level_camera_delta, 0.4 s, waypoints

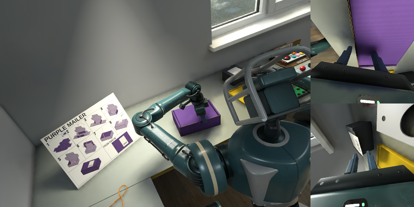R 449 808 1168, -60 40 69, 20 91 -35, 26. L 109 814 865, 21 97 7, 4 -8 100, 60. Base. Camera 1698, -12 61 78, 98 19 0

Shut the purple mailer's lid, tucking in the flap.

R501504508500501499500 L500505500498500500501 B500500500
